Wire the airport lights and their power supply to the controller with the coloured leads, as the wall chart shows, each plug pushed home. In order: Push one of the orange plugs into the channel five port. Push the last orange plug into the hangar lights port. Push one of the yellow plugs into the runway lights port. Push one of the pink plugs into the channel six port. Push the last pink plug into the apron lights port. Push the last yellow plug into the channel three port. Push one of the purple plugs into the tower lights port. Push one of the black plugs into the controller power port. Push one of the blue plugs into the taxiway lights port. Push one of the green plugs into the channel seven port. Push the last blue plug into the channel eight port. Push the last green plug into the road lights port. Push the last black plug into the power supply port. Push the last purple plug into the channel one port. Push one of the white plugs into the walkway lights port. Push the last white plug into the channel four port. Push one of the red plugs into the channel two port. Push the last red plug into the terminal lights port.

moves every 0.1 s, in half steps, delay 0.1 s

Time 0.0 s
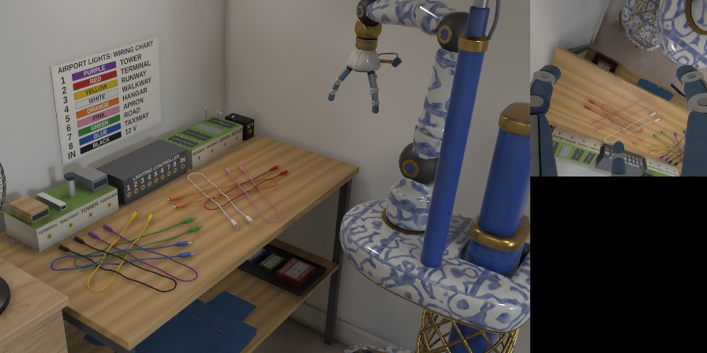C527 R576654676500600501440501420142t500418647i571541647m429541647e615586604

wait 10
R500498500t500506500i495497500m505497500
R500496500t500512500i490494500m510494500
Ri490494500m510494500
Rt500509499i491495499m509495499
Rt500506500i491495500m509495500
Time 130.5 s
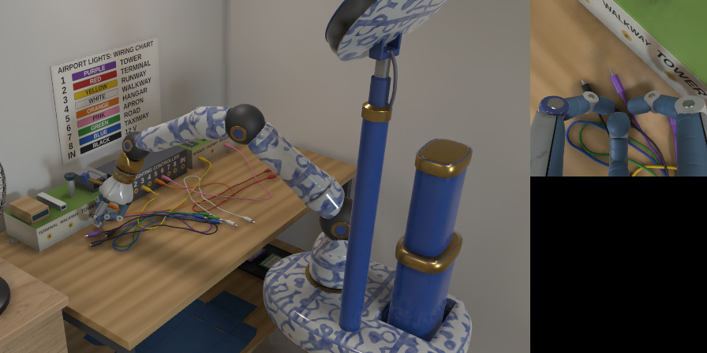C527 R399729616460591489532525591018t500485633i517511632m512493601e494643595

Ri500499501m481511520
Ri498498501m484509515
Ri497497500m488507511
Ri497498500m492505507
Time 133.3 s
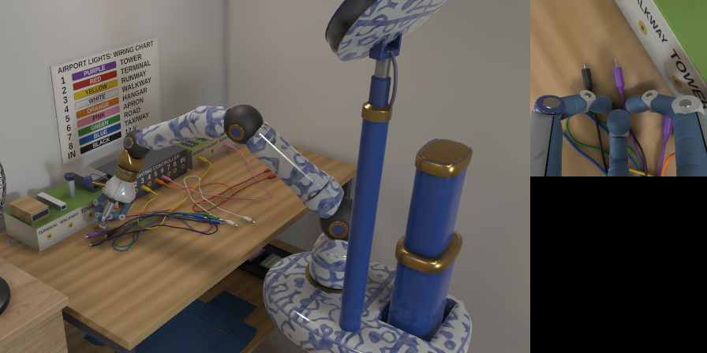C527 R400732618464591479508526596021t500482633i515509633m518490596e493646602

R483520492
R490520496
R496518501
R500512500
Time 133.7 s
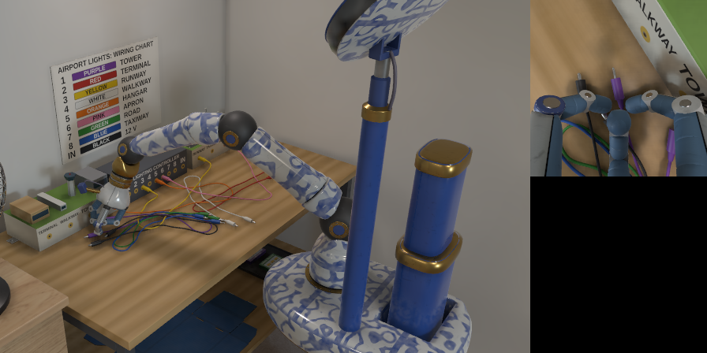C527 R397736617465591480509525596021t500482633i515509633m518490596e490649601

hold
hold
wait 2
R500502500
R500504500
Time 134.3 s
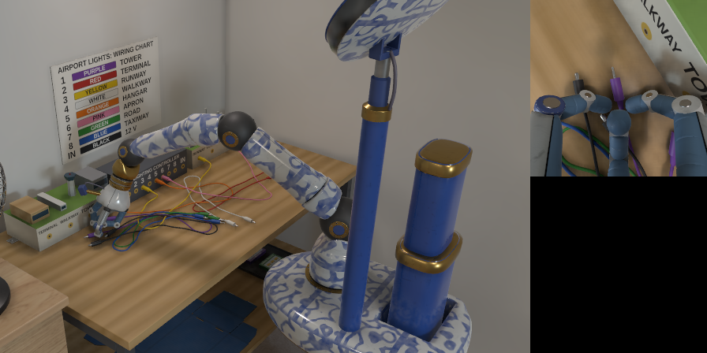C527 R397737616464591480509525596021t500482633i515509633m518490596e490650601

R500504500
R500502500
R500502500
R500502500
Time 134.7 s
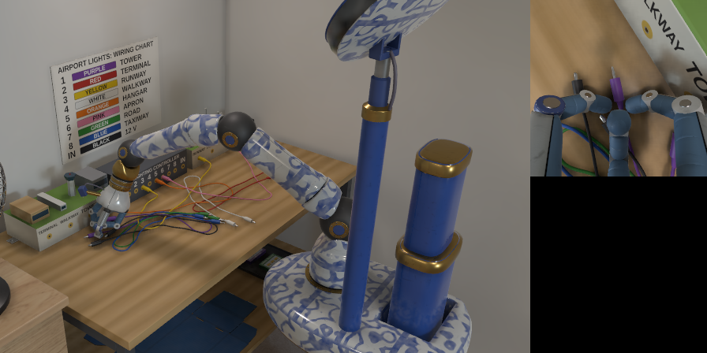C527 R397738616464591480509525596021t500482633i515509633m518490596e490650601

R500504500
R500500500
hold
hold
hold
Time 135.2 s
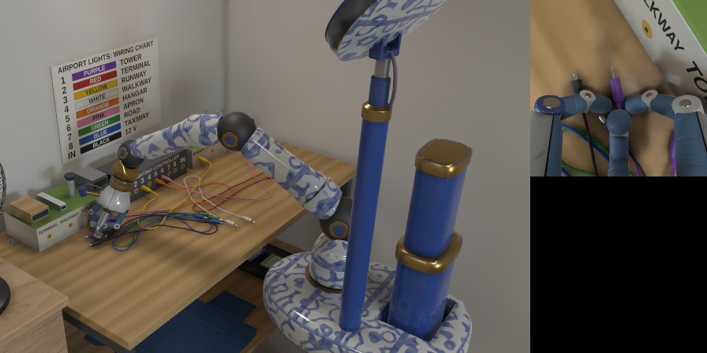C527 R397738616464591480509525596021t500482633i515509632m518490596e490650601

hold
hold
R500498500
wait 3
Rt500502502i498499500
Ri497498498
Rt500505498i496498498
Rt500506498i496498498
Rt500506497
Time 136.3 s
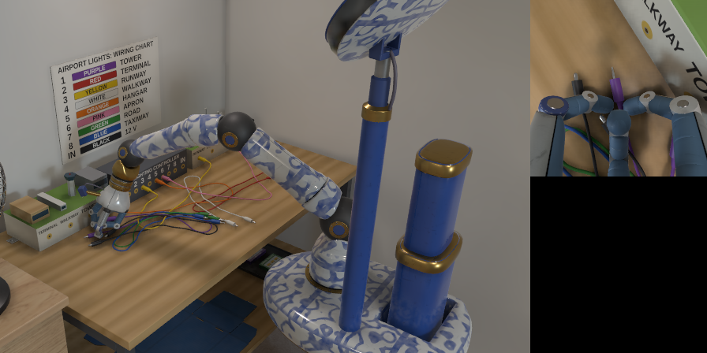C527 R397738616464591480509525596017t500486633i512507631m518490596e490650601

Rt500506498i497498499
Rt500506497i497498498
Rt500506497
Rt500506497
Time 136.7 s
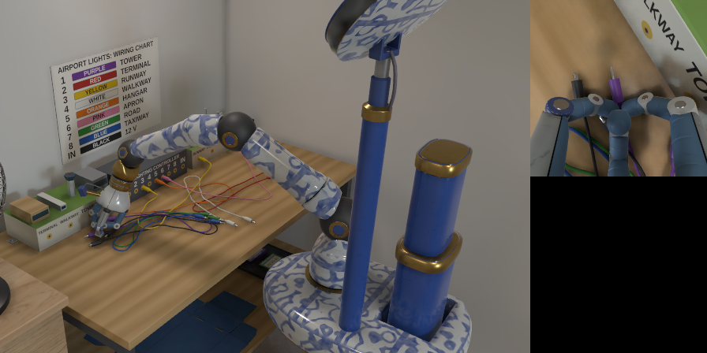C527 R397738616464591480509525596012t500492631i510507631m518490596e490650601

Ri498497498
Rt500506496
hold
hold
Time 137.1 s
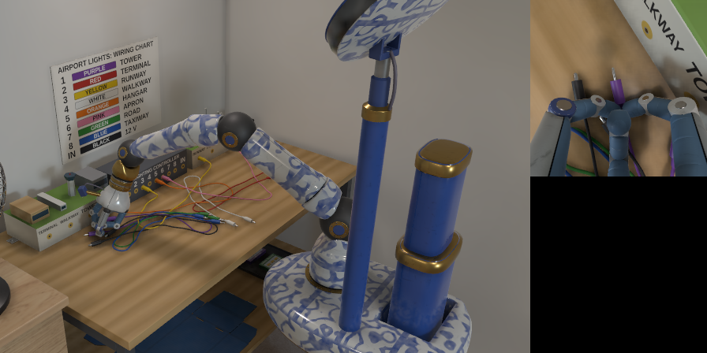C527 R397738616464591480509525596010t500494630i510508631m518490596e490650601

hold
hold
R503496500
R513484493500506500500
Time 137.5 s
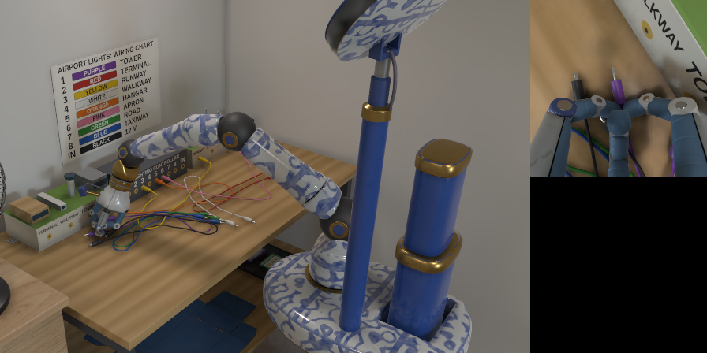C527 R397738616464591480509525596010t500495630i510508631m518490596e490650601

R525470483500514500500
R545456471501528501500
R559454465504544501500
R560462469506562506500
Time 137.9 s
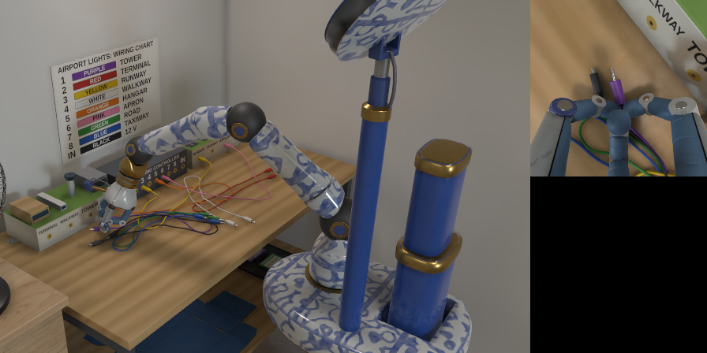C527 R403731613461591486523525594010t500495630i510508631m518490596e495642597

R549478481507572510500
R521492504507576515500
R490502521507572521500
R462514536506562514500
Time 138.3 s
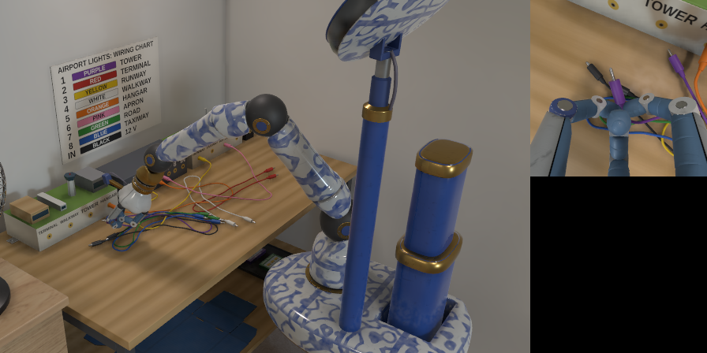C527 R411727611451587511563526573010t500495630i511508631m518490596e507631581

R450522540504552504500
R448526536500538494500
R458522526497524492500
R476514516497512494500
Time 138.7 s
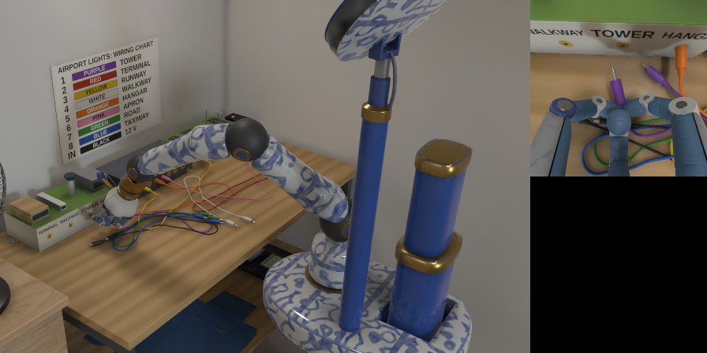C527 R401731619457586527583526549010t500495630i511508631m518490596e496641569

hold
R500500500
hold
hold
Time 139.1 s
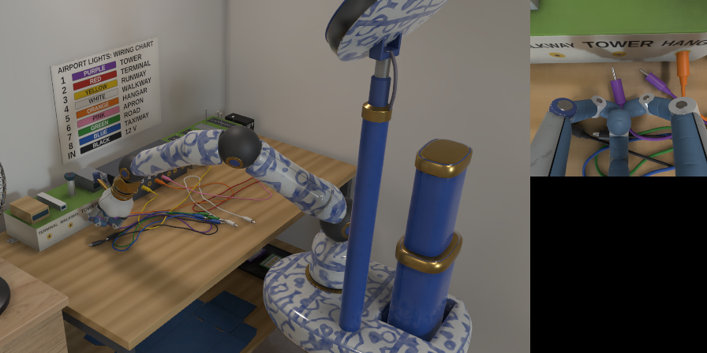C527 R399732621459587528585526546010t500495630i511508631m518490596e492646569

hold
hold
R494500506496506493500
R490502510491510486500
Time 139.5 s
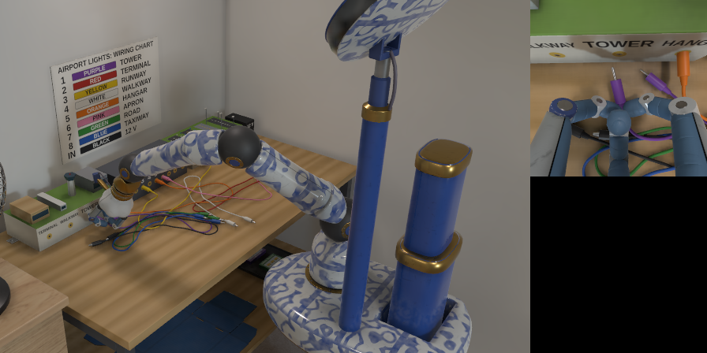C527 R399732620459587528585525545010t500495630i511508631m518490596e492646569

R486502512488512486500
R489500512491510489500
R492500509494506494500
R492500506
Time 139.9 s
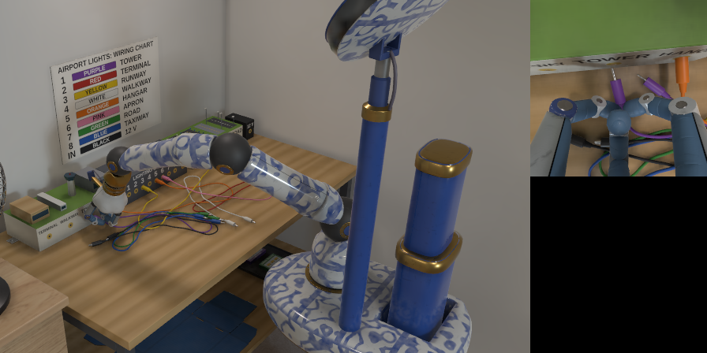C527 R397733623470592525591520537010t500495630i511508631m518490596e487652573

R493496502503492506500
R493494499509484511500
R491492497512480514500
R493494499509482514500
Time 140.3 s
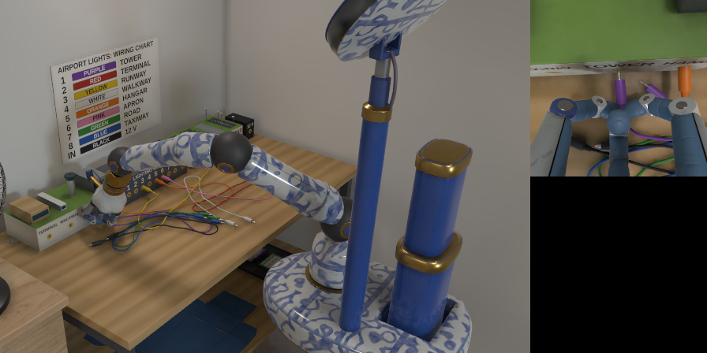C527 R396732623464590526587523544010t500496630i510509631m518490596e487651573

R496496499506488508500
Ri499496499
R499500501501498501500
hold
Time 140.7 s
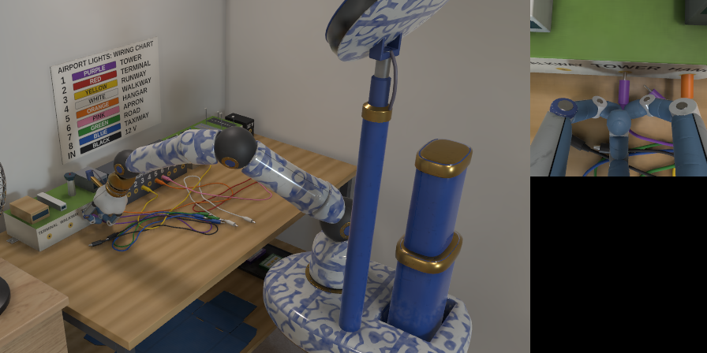C527 R395732623458587526583525551010t500496629i510510630m518490596e490648573

R499498501t500502498
hold
hold
hold
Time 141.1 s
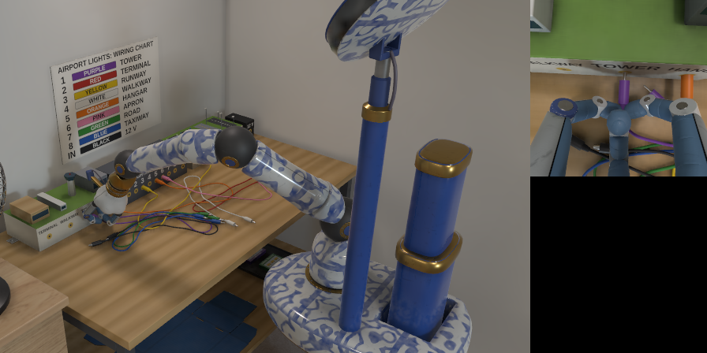C527 R395732623457587526582525551010t500496629i510510630m518490596e490648573

R497500503500498500500
R496500504500490500500
R492500506500482500500
R489500509500478500500
R489500509499480501500
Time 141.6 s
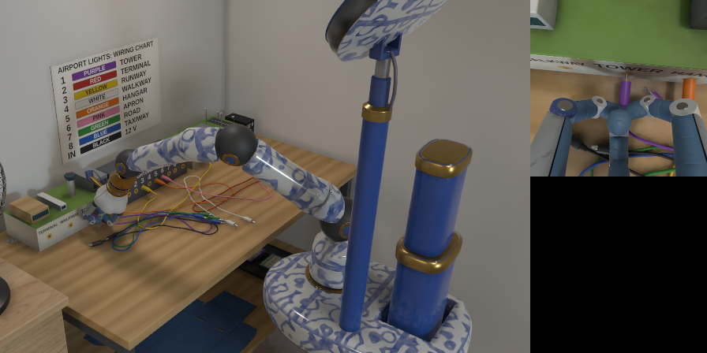C527 R394732623456587523579525556010t500495630i509510630m518490596e490647576

R489498509499488501500
R487500507
R487502507
R486502509i502496501
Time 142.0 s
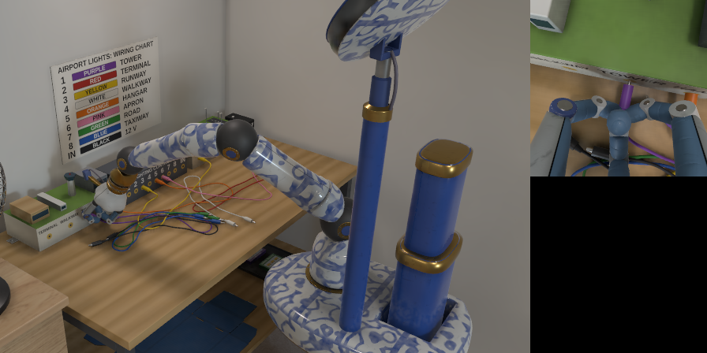C527 R393732624454587519573526563010t500495630i506512628m518490596e490647580

R485500510
R483500512
hold
Rt500501500
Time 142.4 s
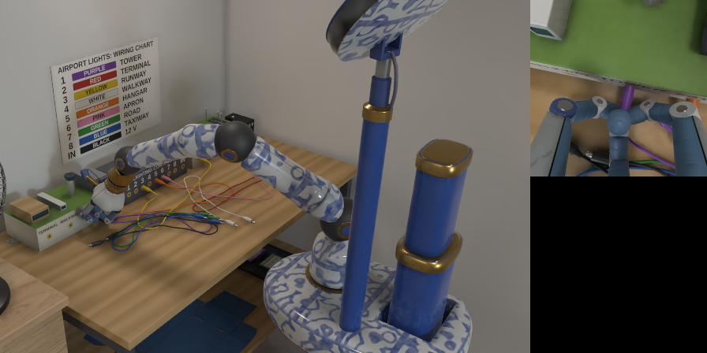C527 R392732624454587518573526563010t500496628i505513627m518490596e489648581

R494500506i501497501
R499500504
R501500501
R504500499
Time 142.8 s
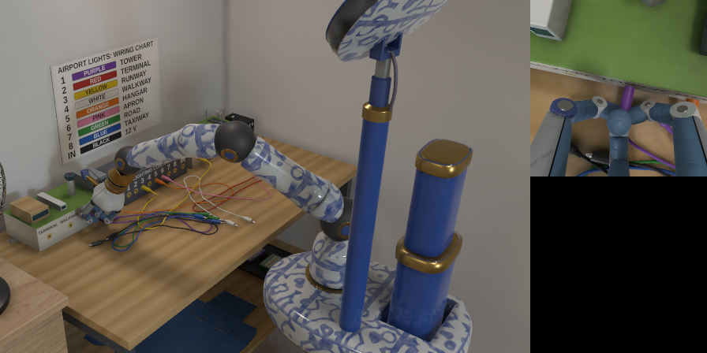C527 R392732624454587519573526563010t500496629i505513627m518490596e489648581

R508500497500502500500
R510500496
hold
hold
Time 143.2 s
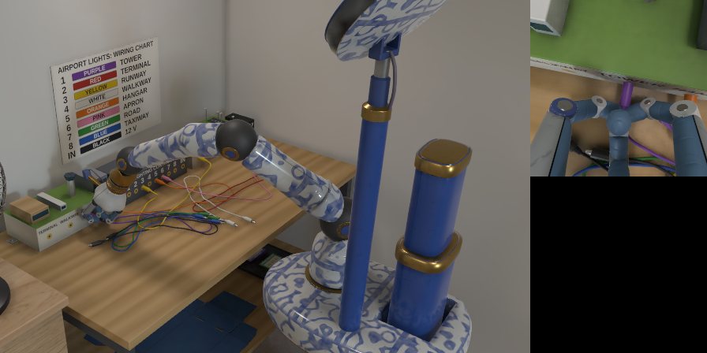C527 R393732624453586519574526562010t500495630i507512629m518490596e490646580

hold
hold
Rt500489503i503498504m479512530
R503496497t500483504i507499505m469518536
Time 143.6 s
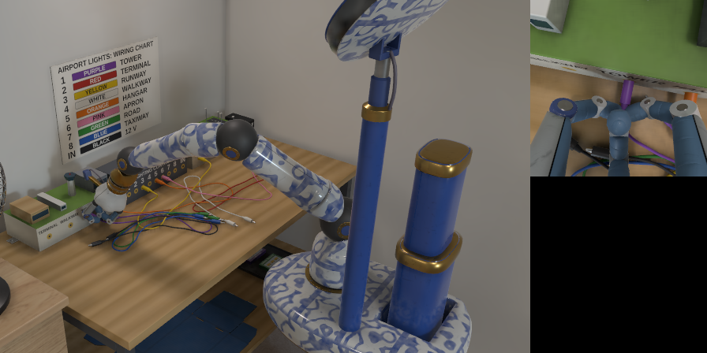C527 R393732624454587519574526562010t500495630i508512629m518490596e490646580

R514482491500494500500t500483504i509499505m472516529
R527466481500486497500t500494501i509498503m477513516
R536456465497468492500t500501500i507496501m485508508
R539460451495450485500t500503499i501498499m494503504
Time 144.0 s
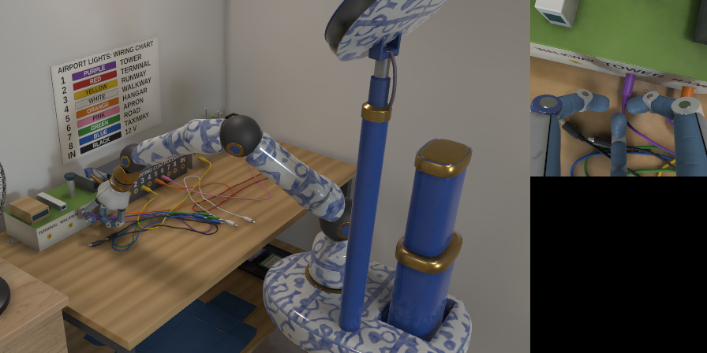C527 R396728622453587517571525566018t500479634i516510634m490506629e494642580

R535474450494436477500t500502499i498499498
R525488451493430476500m502499499
R515502462493432482500i498500499
R509514470493440487500
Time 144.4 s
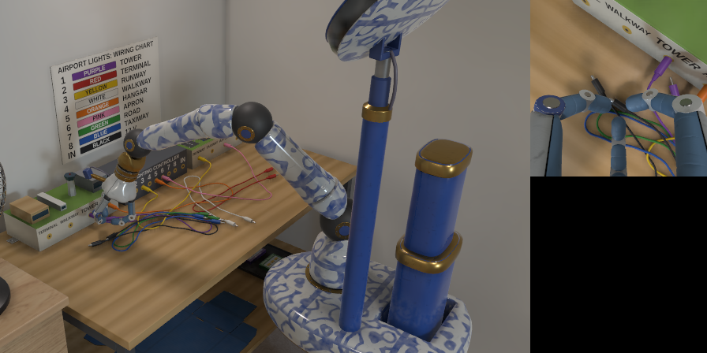C527 R403723611463593497542520589021t500482632i516508633m484509633e498638586

R500526486494454492500
R493534499497466494500
R493524504499480499500
hold
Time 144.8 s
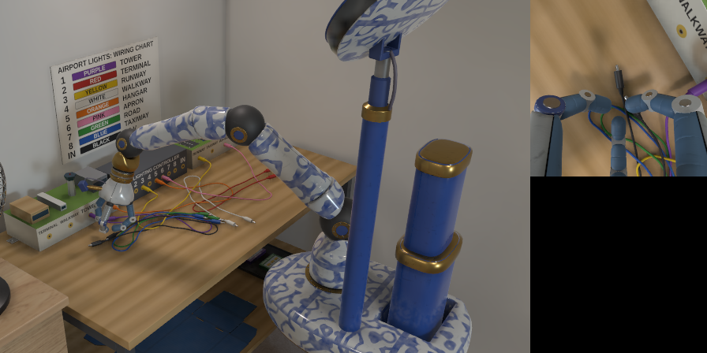C527 R404728607473595483510520597020t500482632i516508633m485509633e494643592

hold
hold
Rm508496502
Rm509495499
Rm513493490
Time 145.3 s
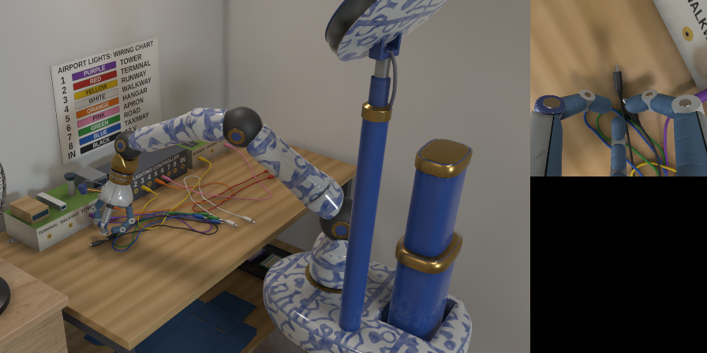C527 R404729607474595482507521598019t500482632i516508633m486508633e493644593

Rm513492489
Rm512493488
Rm510494487
Rm510494487
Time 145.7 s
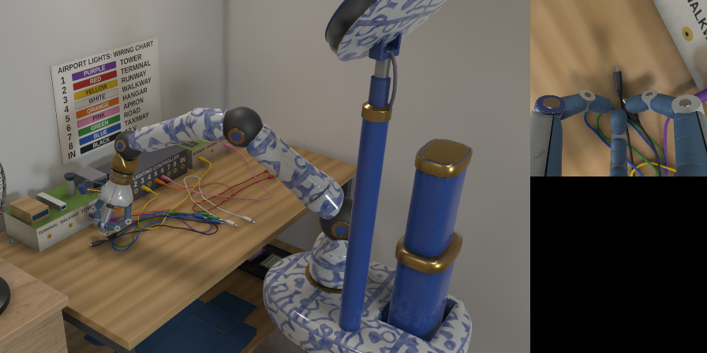C527 R404729607474595482507521598008t500482632i516508633m501500624e493644593

Rm509495486
Rm508495486
Rm507496486
Rm506496487
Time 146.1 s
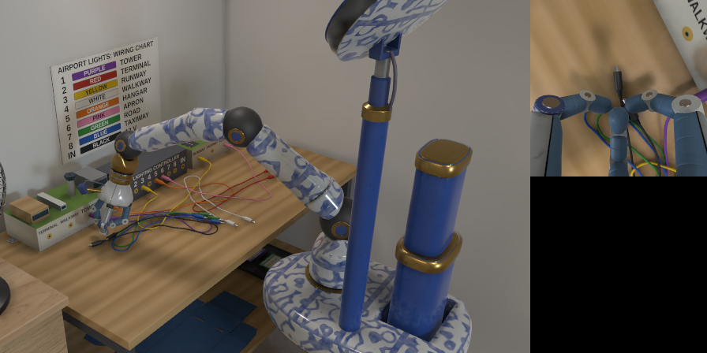C527 R404729607474595482507521598017t500482632i516508633m512493608e493644593

hold
R499502499500498500500m502499497
R497510497500492500500m501500498
R496518496500486500500m501500499
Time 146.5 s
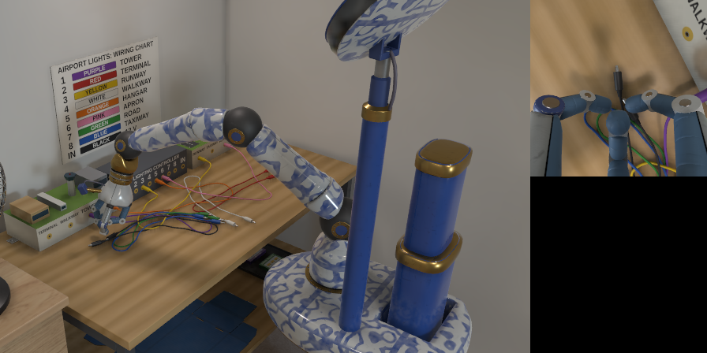C527 R403729607474595482507521598021t500482632i516508633m517490596e493644594

R494524494500486500500
R494526494500488500500
R497524497500492500500
R500520500
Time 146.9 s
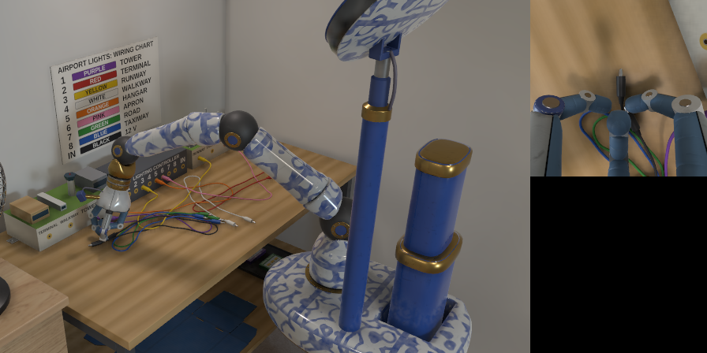C527 R402734606476595479498521598021t500482632i516508633m518490595e490647595

R500510500
hold
hold
hold
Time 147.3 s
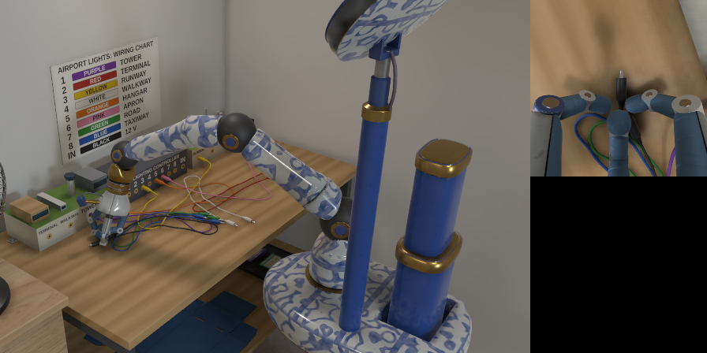C527 R402736606476595479496521598022t500482632i516508633m518490595e490649595

hold
hold
R500502500
R500504500
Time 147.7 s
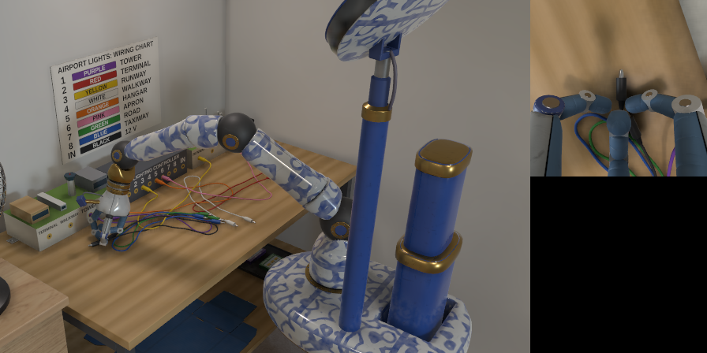C527 R402736606476595479496521598022t500482632i516508633m518490595e490648595

R500504500
R501504501
hold
R500502500
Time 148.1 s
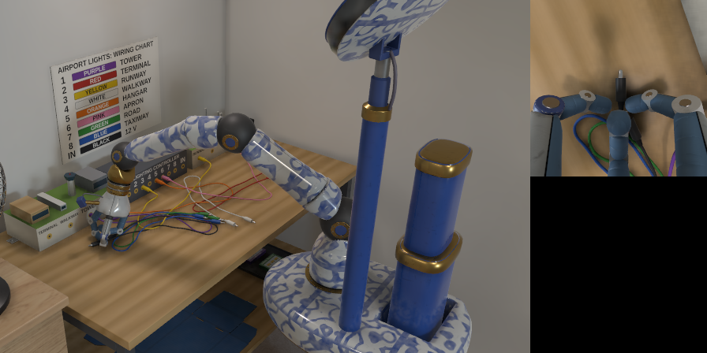C527 R402737606476595479496521598022t500482632i516508633m518490595e489649595

R500502500
R500504500
R500504500
R500500500
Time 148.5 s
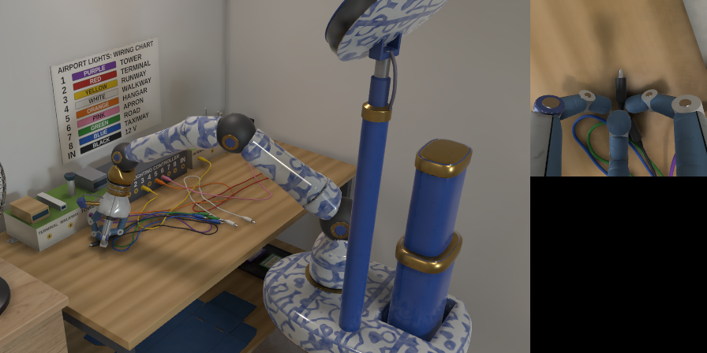C527 R402738606476595479496521598021t500482632i516508633m518490595e489649595

hold
hold
hold
hold
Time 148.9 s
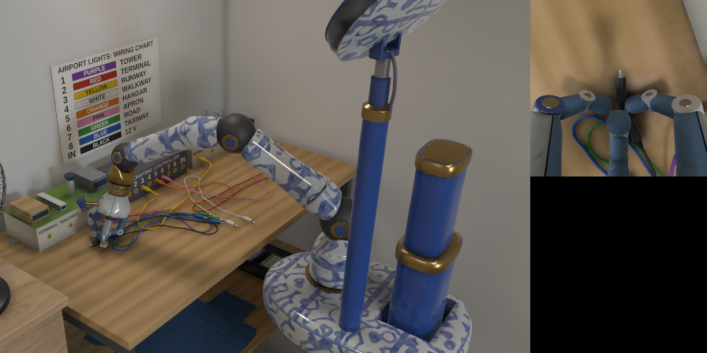C527 R402738606476595479496521598021t500482632i516508632m518490595e489649595

hold
R500498500
hold
hold
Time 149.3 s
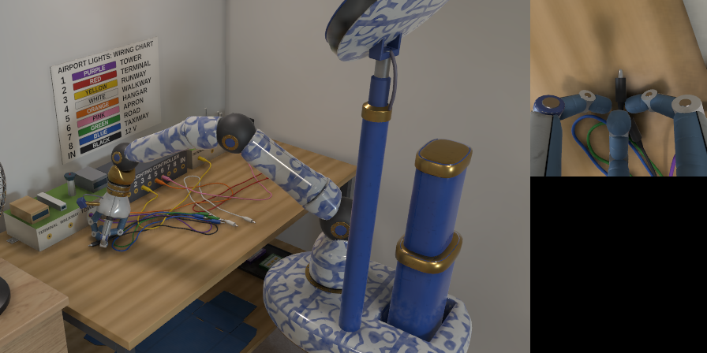C527 R402738606476595479496521598021t500482632i516508632m518490595e489649595

hold
hold
Rt500502502i498499501
Ri496499498
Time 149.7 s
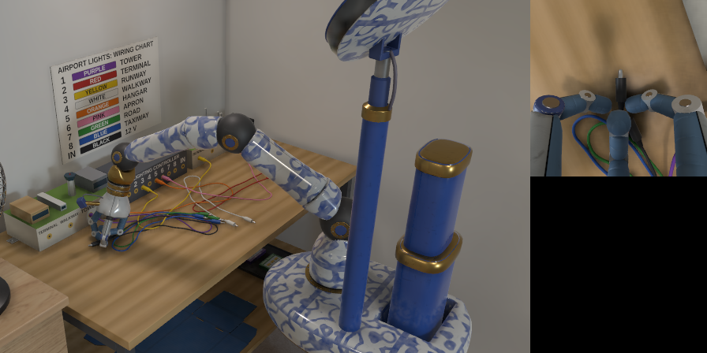C527 R402738606476595479496521598021t500482632i516508633m518490595e489649595

Rt500505499i496498498
Rt500506497i496498497
Rt500506497i497498498
Rt500505498i497498498
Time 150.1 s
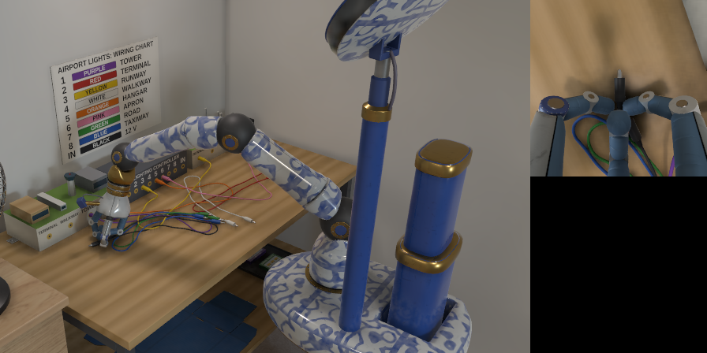C527 R402738606476595479496521598016t500487632i512507631m518490595e489649595

Rt500505498i497498499
Rt500506497
Rt500506497
Rt500506497
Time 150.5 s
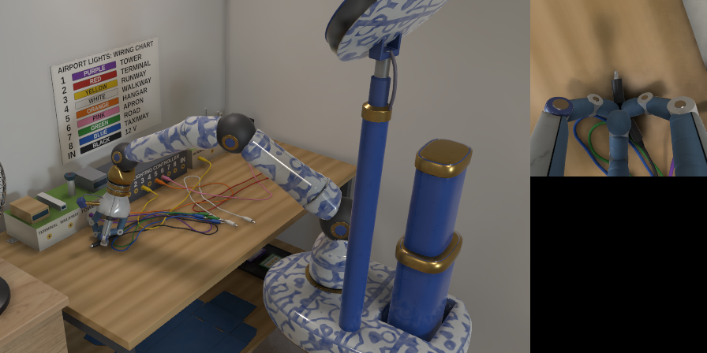C527 R402738606476595479496521598012t500492631i510507631m518490595e489649595

hold
Rt500506497
hold
hold
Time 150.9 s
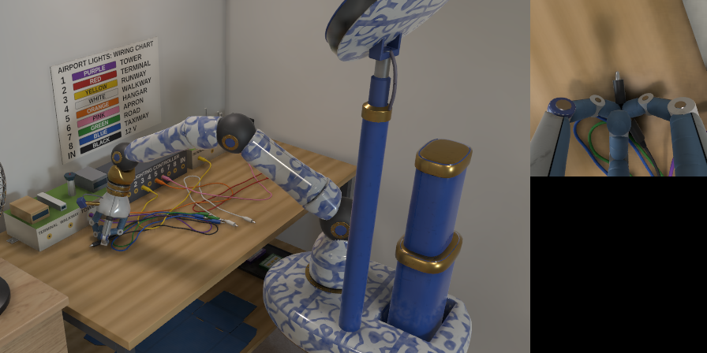C527 R402738606476595479496521598011t500494631i510508631m518490595e489649595

hold
R508478500500508500500
R518460504500518500500
R539452526501526501500
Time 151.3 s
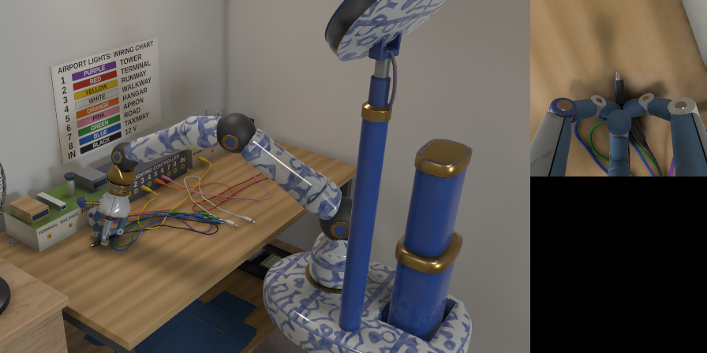C527 R403736606476595479498521598010t500495631i510508631m518490595e490648595

R556462551501530501500
R573476574503532503500
R582486588503530503500
R585492593503530503500
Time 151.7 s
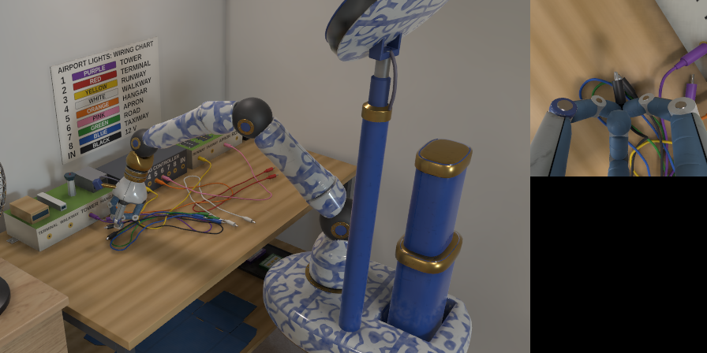C527 R413729616470594486518520596010t500495631i510508631m518490595e500637594

R584494595503530503500
R582494593504528501500
R579494596503528503500
R575496601503530506500
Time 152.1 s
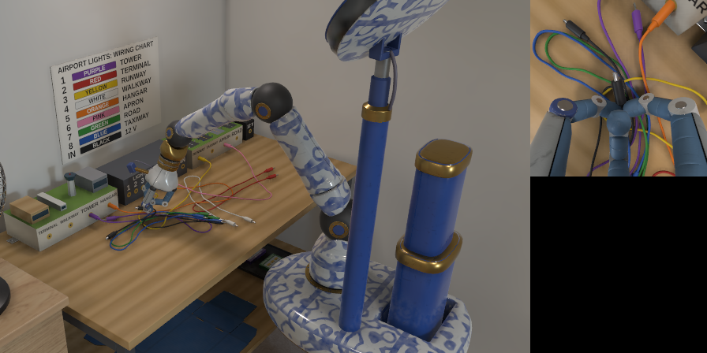C527 R431727635465594495537519591010t500495631i511508632m518490595e511629598

R571498605503530508500
R565498608503528508500
R560498611503528511500
R558500612503530514500
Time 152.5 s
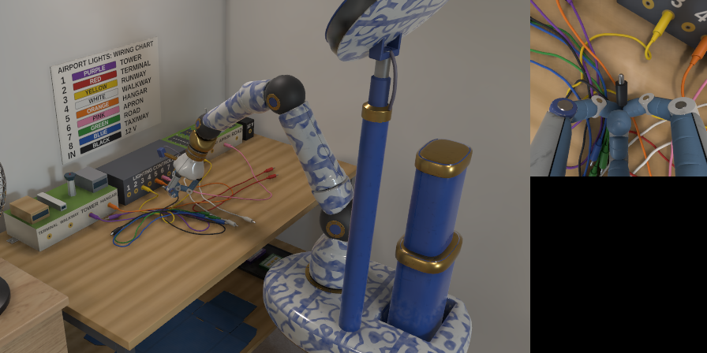C527 R446726657460592504554520581010t500495631i511508632m518490595e518627604

R557502614505530515500
R553502612506530514500
R544504610506532511500
R521512596503534503500
